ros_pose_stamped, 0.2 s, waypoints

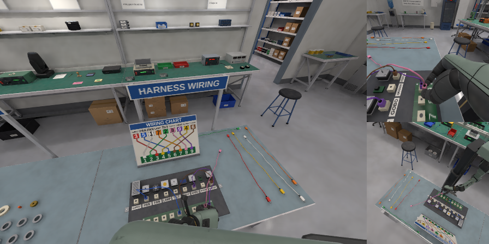R -59 -294 885, -1 -53 -85, -100 3 -1, 3, tips 19 39 148, 22 69 150, 9 54 76, -14 52 67. Base. Head -85 42. Camera 38 -83 1661, 7 -74 -67, -100 -9 0
pose: {position: {x: -0.0594, y: -0.2941, z: 0.8849}, orientation: {x: 0.669, y: -0.689, z: 0.196, w: 0.196}}
gripper: {position: 0.0032}
thumb: {thumb_x: 0.0185, thumb_y: 0.0391, thumb_z: 0.1485}
index: {index_x: 0.0219, index_y: 0.0693, index_z: 0.1500}
middle: {middle_x: 0.0086, middle_y: 0.0537, middle_z: 0.0756}
ring: {ring_x: -0.0136, ring_y: 0.0515, ring_z: 0.0674}
base: {forward: 0.0000, left: 0.0000, turn_left: 0.000}
head: {pan: -1.479, tilt: 0.732}

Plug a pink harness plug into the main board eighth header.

pose: {position: {x: -0.0594, y: -0.2944, z: 0.8850}, orientation: {x: 0.670, y: -0.689, z: 0.196, w: 0.196}}
gripper: {position: 0.0006}
thumb: {thumb_x: 0.0203, thumb_y: 0.0460, thumb_z: 0.1464}
index: {index_x: 0.0228, index_y: 0.0623, index_z: 0.1477}
middle: {middle_x: 0.0085, middle_y: 0.0537, middle_z: 0.0764}
ring: {ring_x: -0.0143, ring_y: 0.0516, ring_z: 0.0678}
base: {forward: 0.0007, left: 0.0000, turn_left: 0.000}
head: {pan: -1.477, tilt: 0.732}
